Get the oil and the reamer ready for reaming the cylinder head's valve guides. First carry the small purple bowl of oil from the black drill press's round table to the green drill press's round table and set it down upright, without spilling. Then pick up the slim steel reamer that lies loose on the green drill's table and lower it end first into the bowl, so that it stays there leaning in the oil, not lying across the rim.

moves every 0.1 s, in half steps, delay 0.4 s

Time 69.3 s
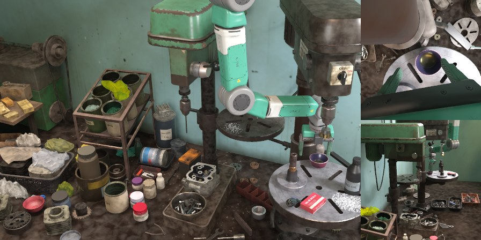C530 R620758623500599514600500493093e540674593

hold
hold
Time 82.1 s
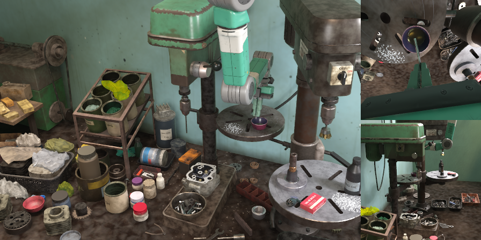C530 R566738668488596476589500454005e540673603

R503528506
R500526503
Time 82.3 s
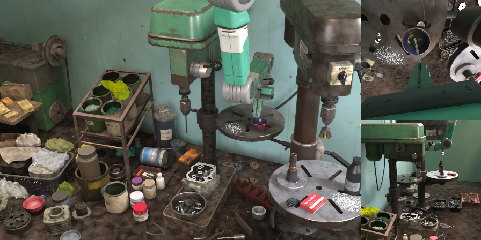C530 R567740669488596476589500454005e540673604

R500520500
R500514500
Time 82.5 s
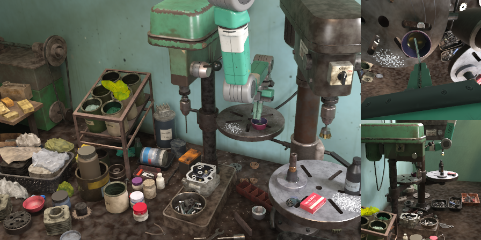C530 R567743670488596476589500454005e541673605

R500506500
hold
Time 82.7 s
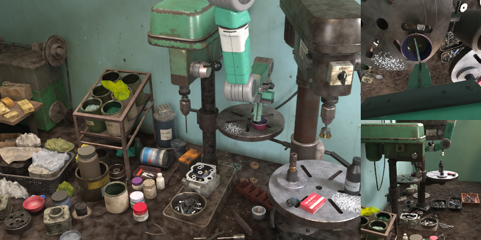C530 R567746670488596476589500454005e542672606

hold
hold
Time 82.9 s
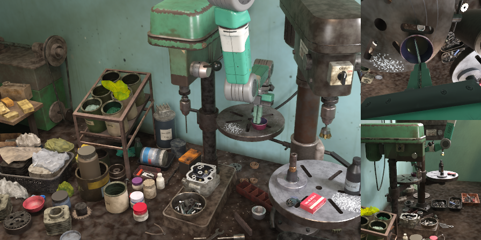C530 R567747670488596476589500454005e542672606

R500500500500500500517
hold
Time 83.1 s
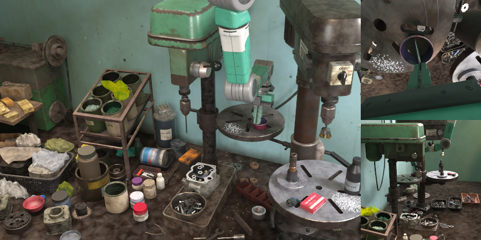C530 R567747670488596476589500454005e542672606

hold
hold
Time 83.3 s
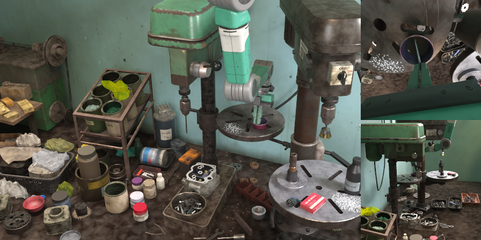C530 R567747670488596476589500454005e542672606

hold
R501492501
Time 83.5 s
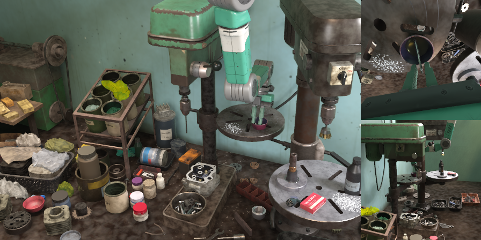C530 R567747670488596476589500454022e542672606

R502482504
R503466506504500498500
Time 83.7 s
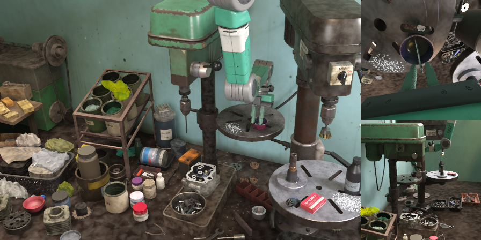C530 R567747670488596476589500454022e542672606

R501454501507500496540
R497450492515500493540
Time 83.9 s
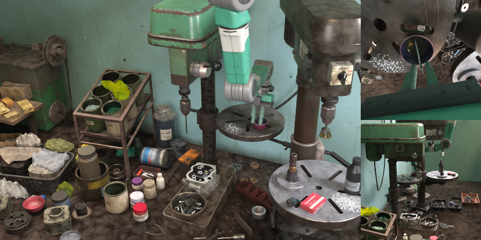C530 R567747670488596476589500454022e542672606

R493450485521500490540
R490454479524500487540
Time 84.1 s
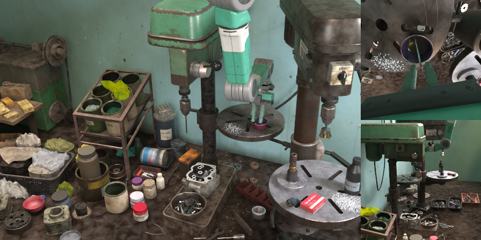C530 R568744671488597477589500454022e542673605

R491460478524500487540
R493470482518500490521
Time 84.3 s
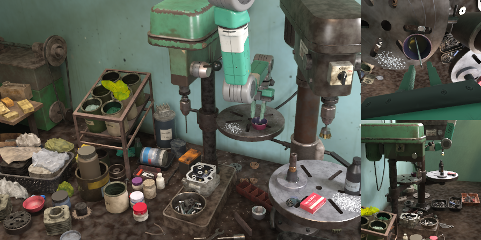C530 R568739670490598482589500454051e539673602

R495480487513500493500
R498488496507500496500
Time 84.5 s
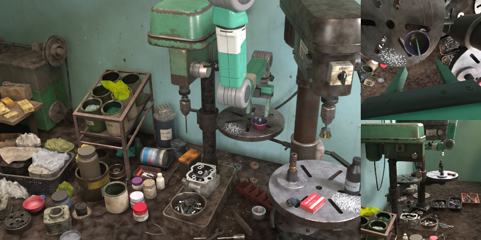C530 R567734668494599490589500454089e532674596

hold
hold
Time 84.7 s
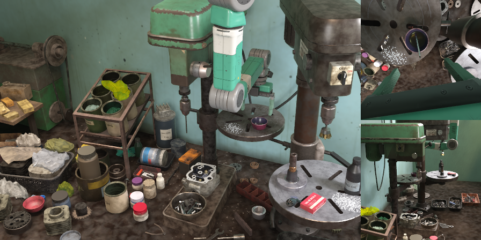C530 R566731666498600497589500454110e527674592

hold
hold
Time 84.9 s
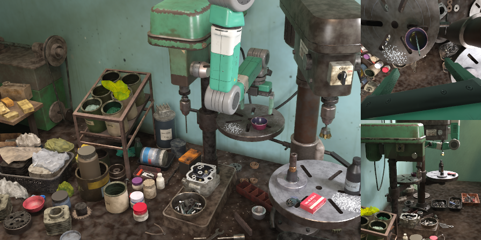C530 R566729666500600500589500454110e524674590

hold
hold
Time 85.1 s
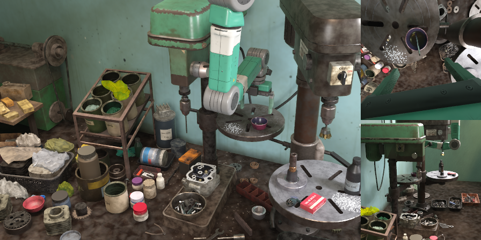C530 R565729666500600500589500454110e524674589

hold
hold
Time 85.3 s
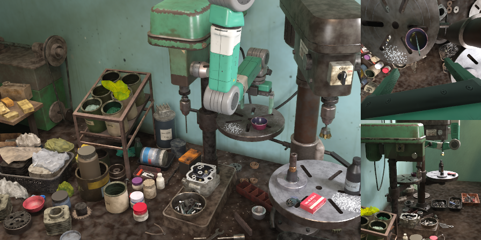C530 R565729666500600500589500454110e524674590

hold
hold
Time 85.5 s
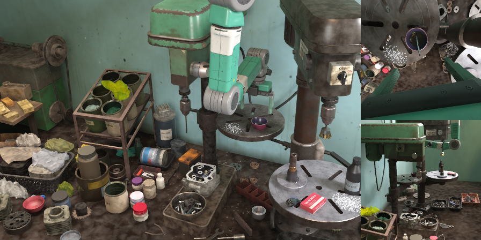C530 R565729666500600500589500454110e524674590

hold
hold
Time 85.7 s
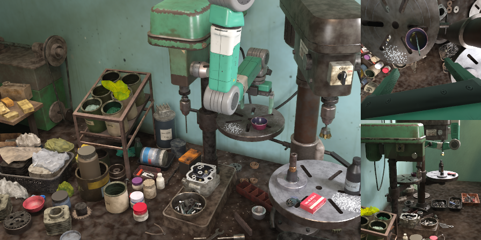C530 R565729666500600500589500454110e524674590

hold
hold
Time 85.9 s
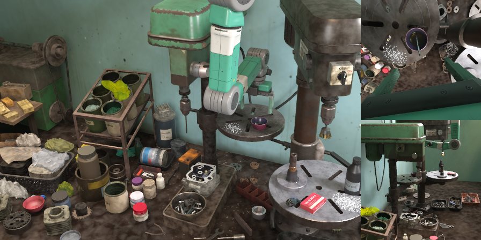C530 R565729666500600500589500454110e524674590

hold
hold
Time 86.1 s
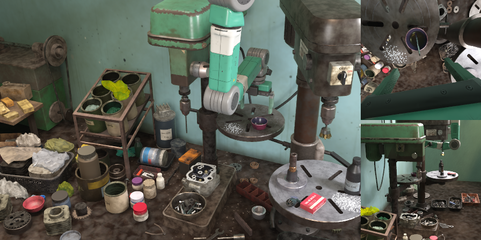C530 R565729666500600500589500454110e524674590

hold
hold
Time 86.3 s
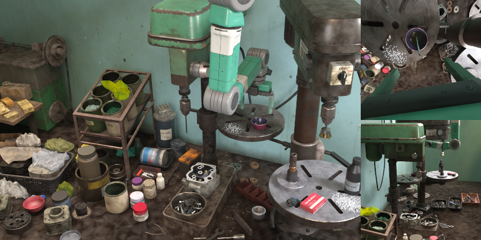C530 R565729666500600500589500454110e524674590

done
